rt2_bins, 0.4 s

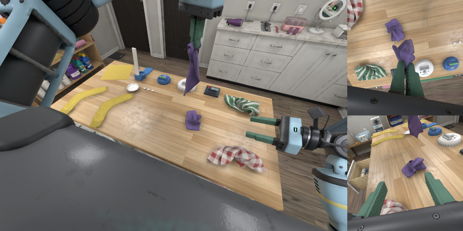R 464 -143 1017, 17 92 -34, 98 -18 -2, 68. L 554 122 1222, 1 0 -100, 42 91 0, 5. Base. Head 22 52. Camera 139 28 1384, 57 23 -79, 37 -93 0

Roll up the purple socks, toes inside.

0 128 128 128 128 128 128 97 128 130 128 128 125 131 255 128 128 128 128 128
